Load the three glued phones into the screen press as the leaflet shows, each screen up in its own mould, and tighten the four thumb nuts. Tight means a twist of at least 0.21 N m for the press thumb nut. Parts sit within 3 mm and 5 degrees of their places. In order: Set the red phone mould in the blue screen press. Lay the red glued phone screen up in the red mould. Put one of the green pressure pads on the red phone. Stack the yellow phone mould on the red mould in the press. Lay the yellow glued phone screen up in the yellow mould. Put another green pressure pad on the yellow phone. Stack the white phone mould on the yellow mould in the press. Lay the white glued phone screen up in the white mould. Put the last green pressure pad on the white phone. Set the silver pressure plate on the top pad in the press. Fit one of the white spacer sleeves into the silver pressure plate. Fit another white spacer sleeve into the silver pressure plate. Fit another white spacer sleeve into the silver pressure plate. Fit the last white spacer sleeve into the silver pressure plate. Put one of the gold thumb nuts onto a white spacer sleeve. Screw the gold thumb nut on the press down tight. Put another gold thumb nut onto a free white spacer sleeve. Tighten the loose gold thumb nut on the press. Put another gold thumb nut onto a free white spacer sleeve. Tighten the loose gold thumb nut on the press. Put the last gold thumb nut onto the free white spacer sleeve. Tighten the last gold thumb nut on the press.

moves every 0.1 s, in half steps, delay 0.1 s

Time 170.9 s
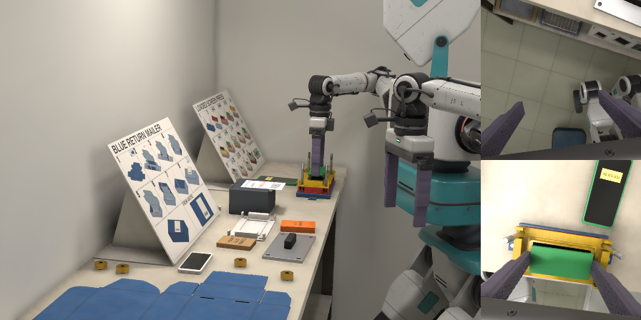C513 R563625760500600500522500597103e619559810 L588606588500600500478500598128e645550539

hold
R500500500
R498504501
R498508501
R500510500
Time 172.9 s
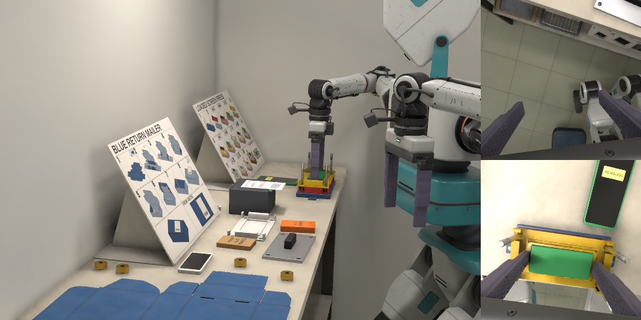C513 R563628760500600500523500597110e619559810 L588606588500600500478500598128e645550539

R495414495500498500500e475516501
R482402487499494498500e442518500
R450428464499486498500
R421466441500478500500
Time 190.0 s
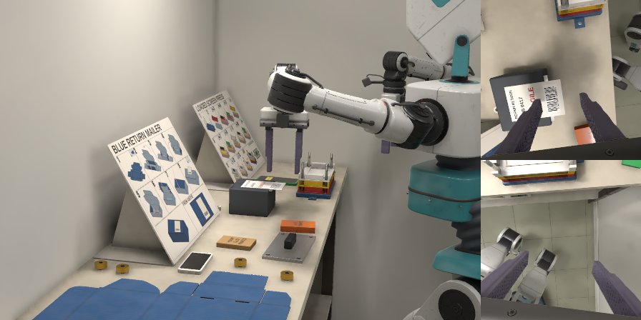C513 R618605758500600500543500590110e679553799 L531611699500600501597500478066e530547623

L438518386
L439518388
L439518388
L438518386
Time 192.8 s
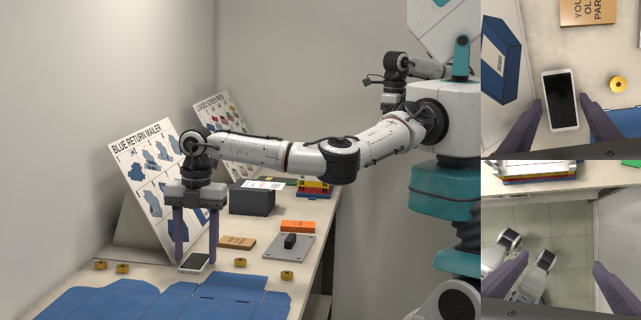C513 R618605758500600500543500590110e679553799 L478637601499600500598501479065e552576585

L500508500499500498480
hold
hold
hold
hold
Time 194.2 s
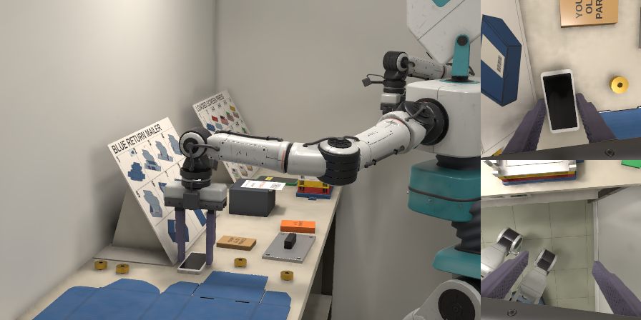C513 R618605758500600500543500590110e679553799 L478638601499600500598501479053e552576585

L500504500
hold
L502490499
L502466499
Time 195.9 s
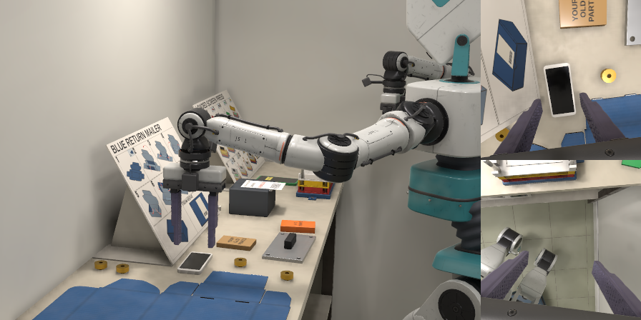C513 R618605758500600500543500590110e679553799 L478627599500600500598500479066e551574586

L500512500
L499528498
L499540498
L500544500
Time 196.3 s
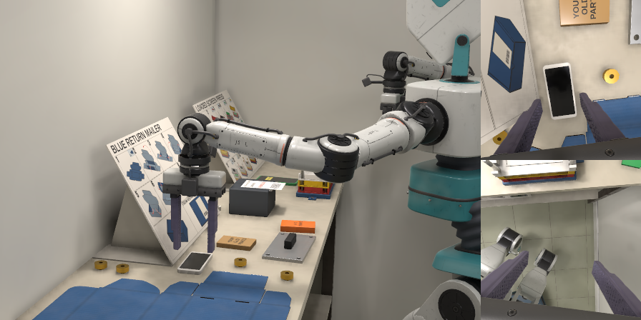C513 R618605758500600500543500590110e679553799 L478631599500600500598500479066e551575586

L500536500
L500524500
L500514500
L500506500
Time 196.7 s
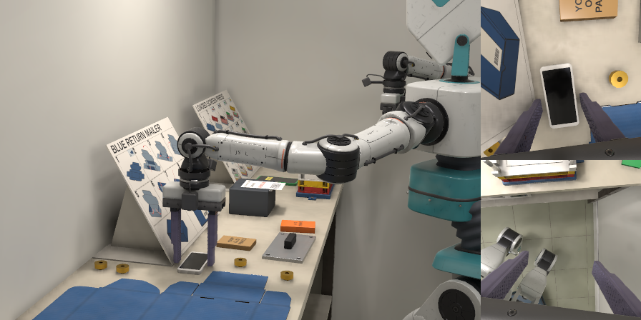C513 R618605758500600500543500590110e679553799 L478638599500600500598500479065e552575585

hold
hold
L500504500499500498480
hold
hold
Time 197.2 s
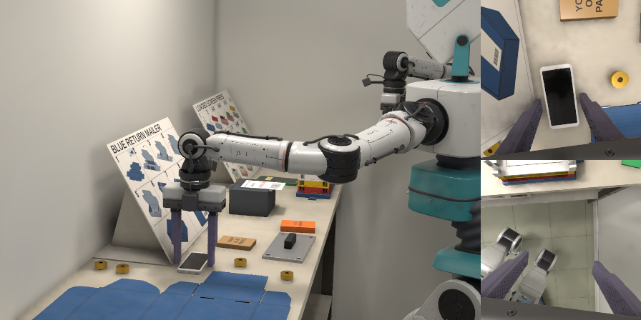C513 R618605758500600500543500590110e679553799 L478638599499600500598501479065e552575585

hold
hold
hold
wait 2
L501474502e499506503
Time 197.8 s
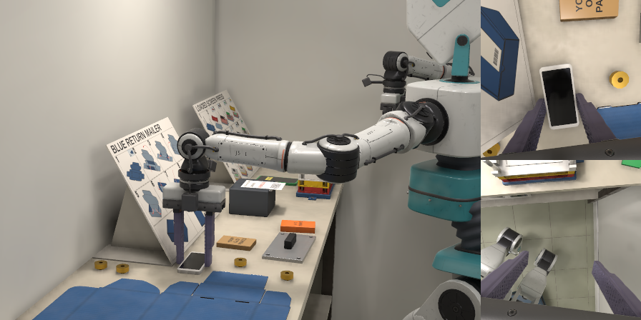C513 R618605758500600500543500590110e679553799 L478638599500600500598500479053e551575585

L507446513
L523436547
L543444580
L554460600
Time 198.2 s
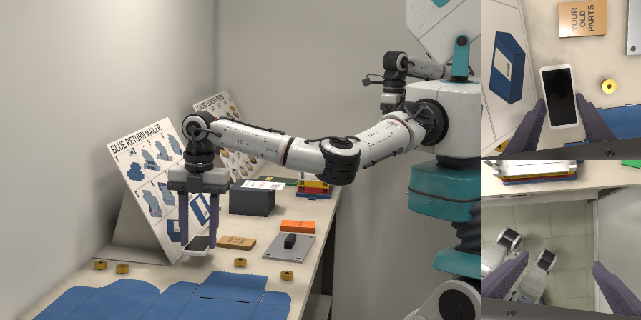C513 R618605758500600500543500590110e679553799 L481628605499600499598501479053e552576585

L558470609
L559476613e492500507
L560476615
L560476615
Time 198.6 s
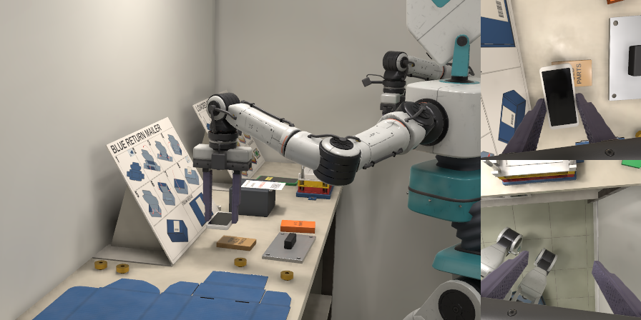C513 R618605758500600500543500590110e679553799 L493622629499600499598501479053e552576585

L562476614503502497500
L562476614
L562476614
L560476615502500499500
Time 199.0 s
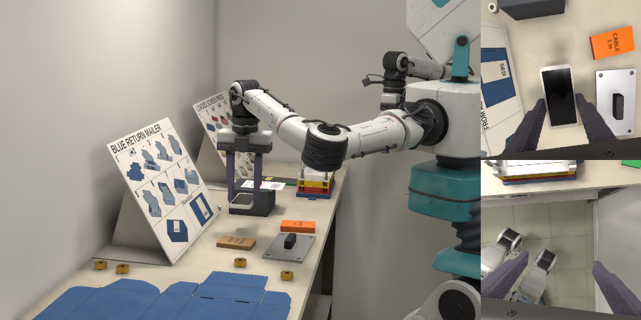C513 R618605758500600500543500590110e679553799 L505617650500600499598500478053e546570590

L560478615
L560480617e458440568
L560482617
L560480615
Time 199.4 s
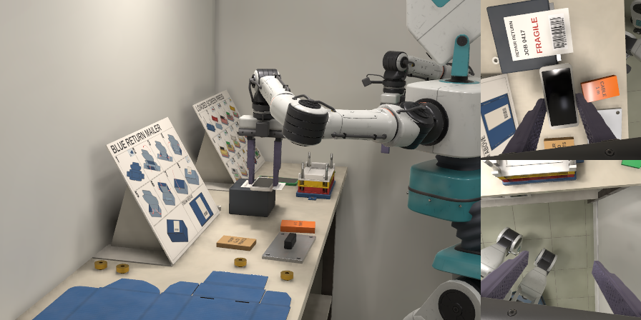C513 R618605758500600500543500590110e679553799 L519612677499600499598501478053e536559603

L562484614
L560484617e478444605
L560484617e488442610
L560482617
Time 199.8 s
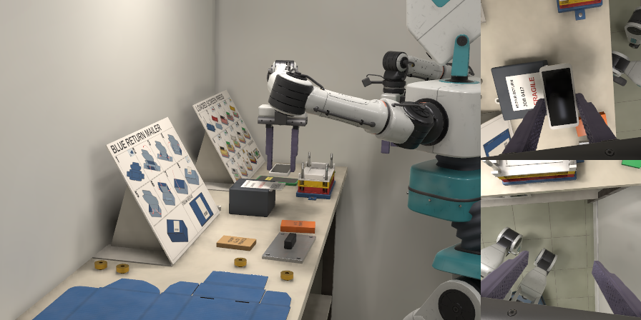C513 R618605758500600500543500590110e679553799 L532608701500600499598500478053e530547624

L560484617
L561488618502502499500
L561492618e521474620
L560496617e531478618
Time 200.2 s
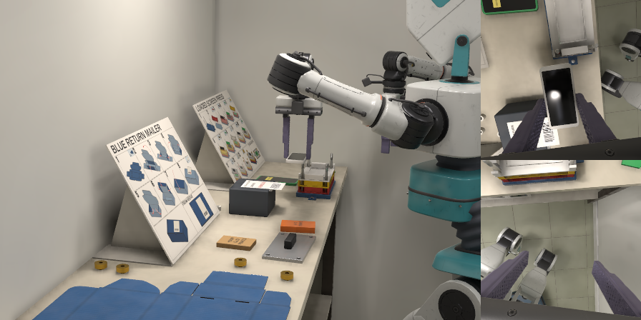C513 R618605758500600500543500590110e679553799 L545605726500600499597500477053e530538650

L560500617e539488616
L560506615e544500612
L554514606e547508602
L537536574e533516569
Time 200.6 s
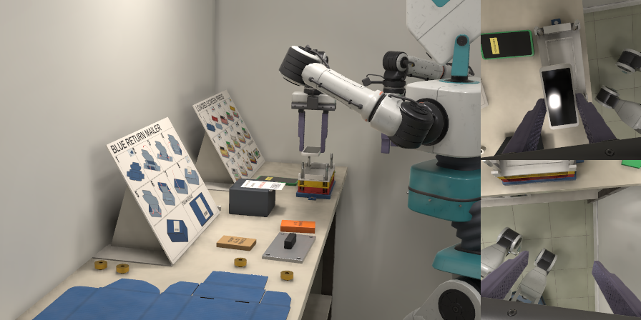C513 R618605758500600500543500590110e679553799 L557605747500600499597500477053e539535675

L518558540
L505560515
L501550504
L498534501
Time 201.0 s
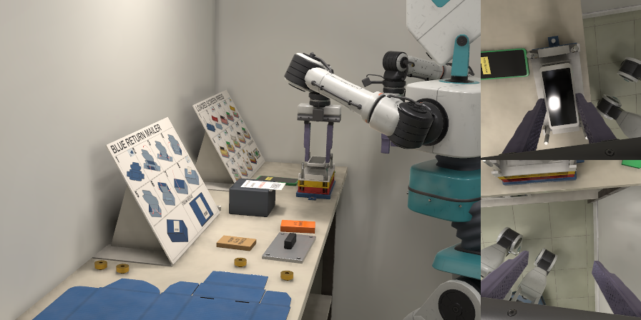C513 R618605758500600500543500590110e679553799 L562617758500600500597500477053e543540686

L498520501
L500510500
L500504500
hold
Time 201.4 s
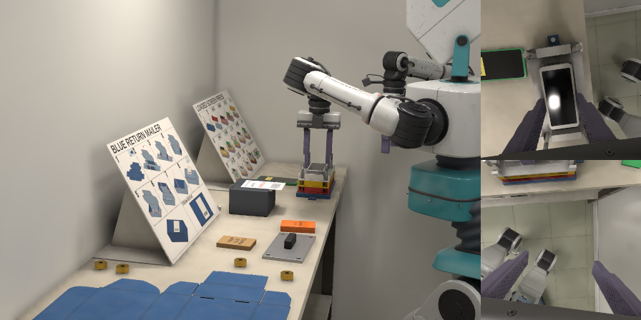C513 R618605758500600500543500590110e679553799 L562621758500600500597500477053e542543686

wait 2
L502500499
L502504499
L500508500
L500510500
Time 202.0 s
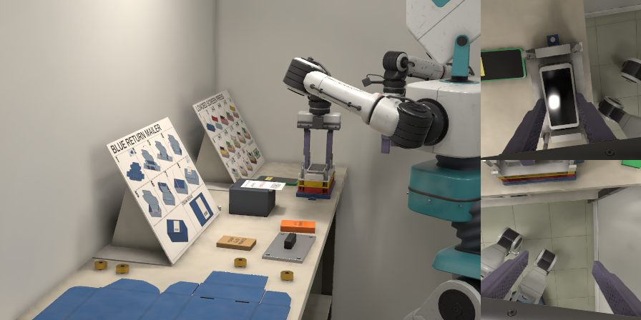C513 R618605758500600500543500590110e679553799 L562622758500600500597500477053e542543687

L500510500
L502510499
hold
hold
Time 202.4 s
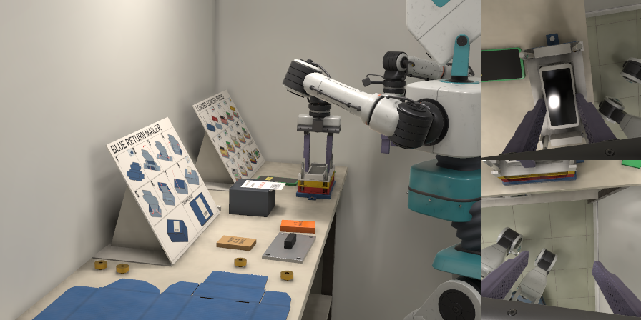C513 R618605758500600500543500590110e679553799 L562624758500600500597500477053e542544687

hold
L500500500500500500510
L500500500500500500507
hold
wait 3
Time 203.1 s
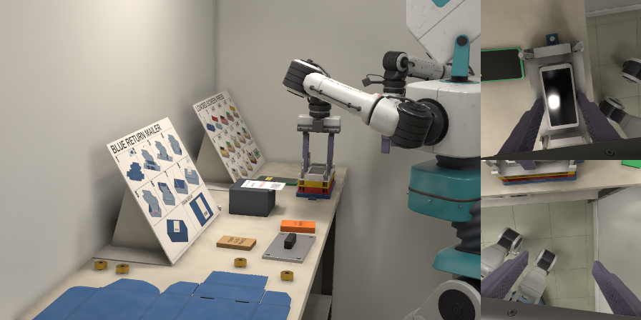C513 R618605758500600500543500590110e679553799 L563624758500600500597500477060e542544687

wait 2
R493504511500516500460 L500474489
R483508523499534498460 L501448472e494466470
R474512535497552497460 L504436439e484454442
R468516541497564497500 L507438406
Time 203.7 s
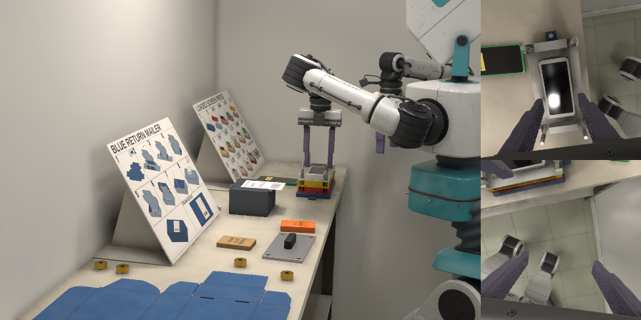C513 R616607761501600499558500581098e679554799 L563617754500600500597501478060e541541684

R465518544499568496473 L509452387
R465518546497570497500 L510468378
R464516547497572499500 L509480376e475488394
R464516547497572499500 L510486384e483494398
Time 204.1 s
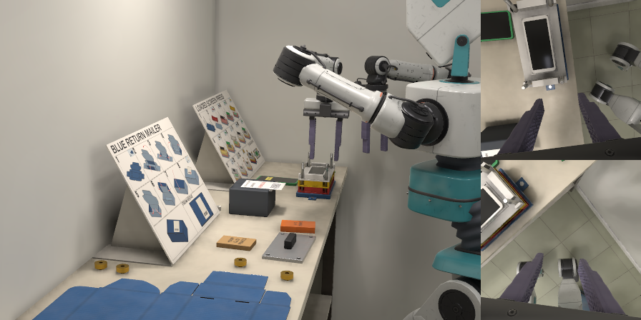C513 R608610771502600495591500541061e677555799 L564608729499600501597501477060e535534663

R463518545498570501500 L508490408e489502421
R464518547496570501500 L505494437e494506447
R464516549496570501500 L503496467e497502473
R462518548496570501500
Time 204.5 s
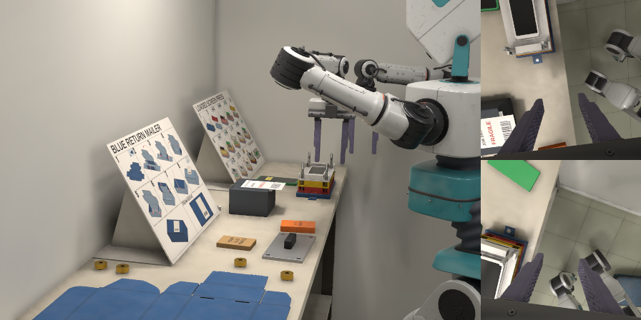C513 R601614780500600492600500495061e675557798 L566606713499600501597501477060e532534645

R462518548496572501500
R462518548497572503500
R462516548499570503500
R462516549499570503500
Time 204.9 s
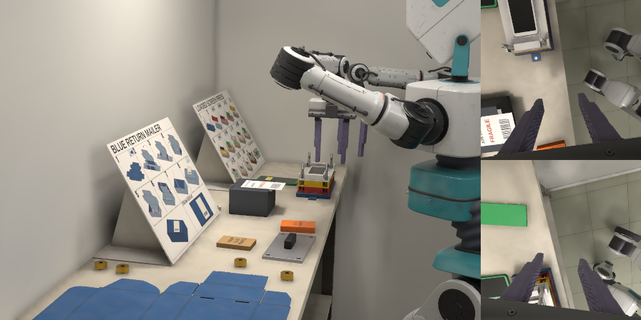C513 R593617790494599490583499445061e672559798 L566605711500600500597500477060e532534645

R460518550499572504500
R460518550499572504500
R462516549499570504500
R462516549500570506500
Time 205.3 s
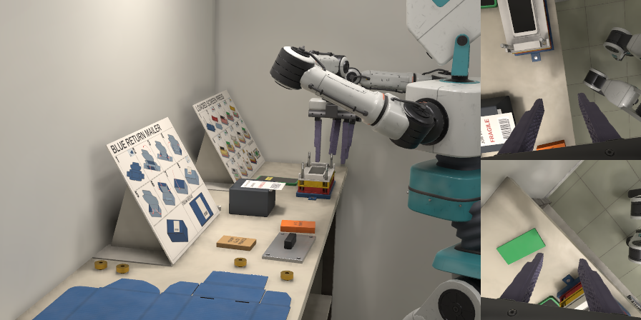C513 R584622803488599494537499407061e667560797 L566605711500600500597500477060e532534645

R461516552500572506500e475496490
R463518551500572506500e473498488
R464516549502568506500
R468516547503564503500
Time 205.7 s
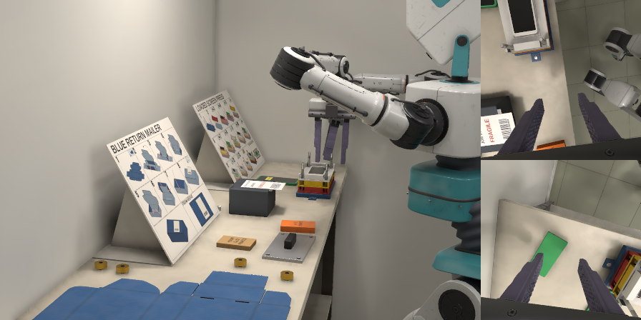C513 R576626814483598502484499401061e661561794 L566605711500600500597500477060e532534645

R475510537503550503500
R483506523501534504500
R492504513501516502500
hold
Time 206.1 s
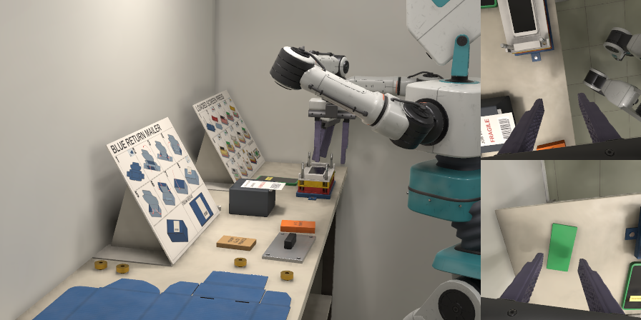C513 R571627821482598508453499412061e655562791 L566605711500600500597500477060e532534645

R500500500502500499500
hold
hold
R500512500
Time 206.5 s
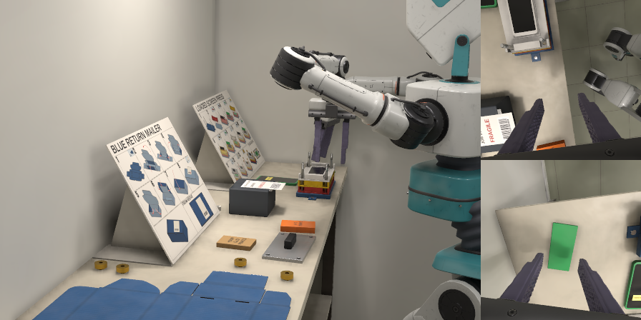C513 R571628821483598509452500412061e654562791 L566605711500600500597500477060e532534645

R500526500
R500540500
R500544500
R500536500
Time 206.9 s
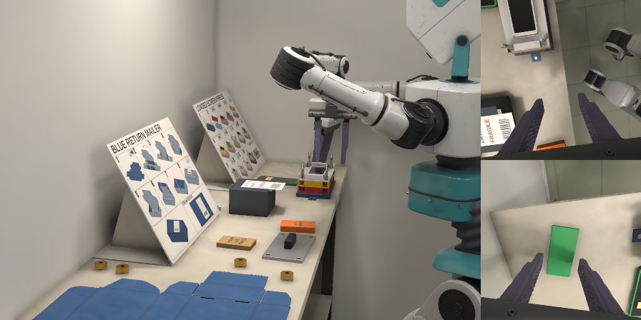C513 R571634821483598509452500412061e654564791 L566605711500600500597500477060e532534645

R500524500
R500512500
R500508500
hold
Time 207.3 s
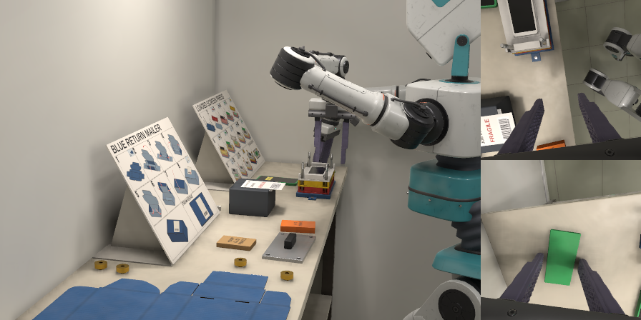C513 R571639821483598509452500412061e654567791 L566605711500600500597500477060e532534645

hold
R500500500500500500482
hold
hold
hold
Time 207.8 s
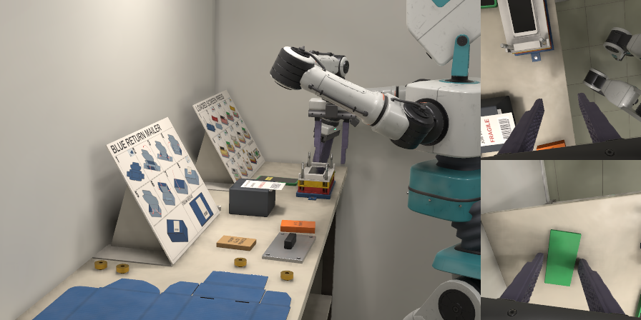C513 R571639821483598509452500412057e654567791 L566605711500600500597500477060e532534645

hold
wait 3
R499468496500496500500
R498436488500488500500
R495414462500466500500
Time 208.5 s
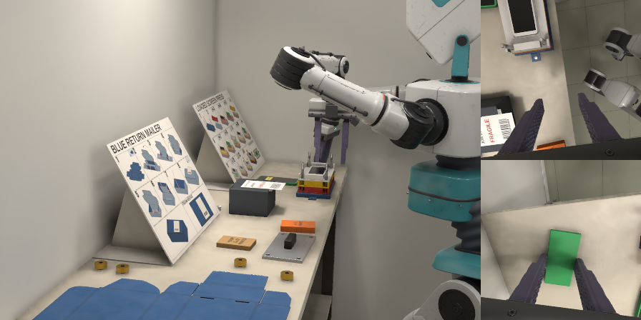C513 R571637821483598509453500412047e654566791 L566606711500600500597500477060e532534645

R489410432500444500500
R487410415500430500500
R488418411497426499500
R488432411497424499500
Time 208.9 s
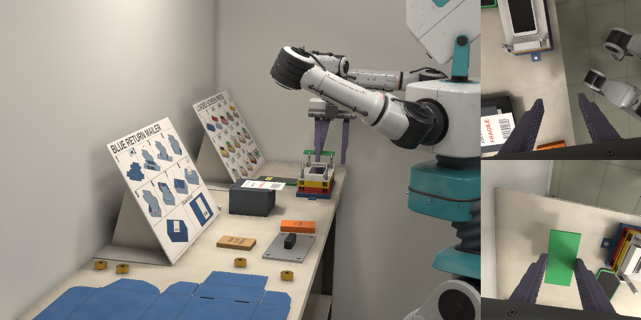C513 R569618808480598503489501401047e656557791 L566605711500600500597500477060e532534645

R487450409499424498500
R487470409500424500500
R489486408498422501500
R490496412498422501500
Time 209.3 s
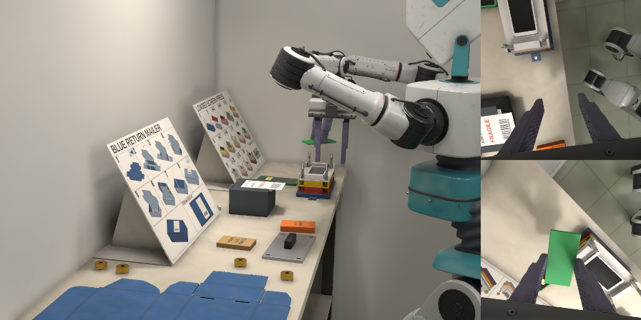C513 R566606788482598492544500410047e652553788 L566605711500600500597500477060e532534645

R490500412500424500500
R490502412500424500500
R491506414500428500500
R494532436500444500500
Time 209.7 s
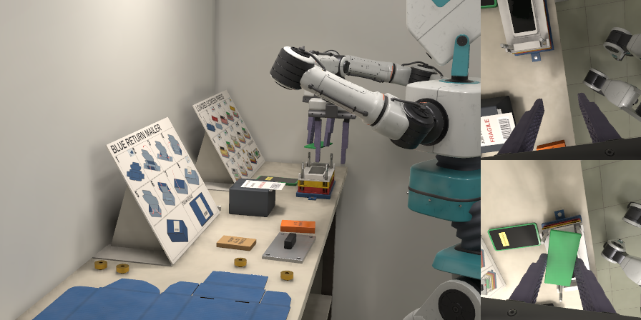C513 R564606769490598483586500450047e644554783 L566605711500600500597500477060e532534645

R497558461498464501500
R498562482497484499500
R498550494500496500500
R500528500
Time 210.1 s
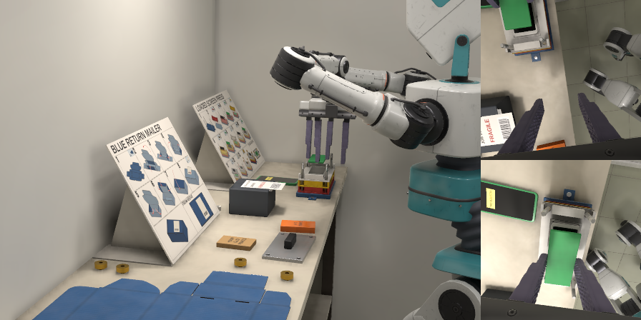C513 R563616759496598480597499477047e640559780 L566606711500600500597500477060e532534645

R501510502
hold
hold
R500508500
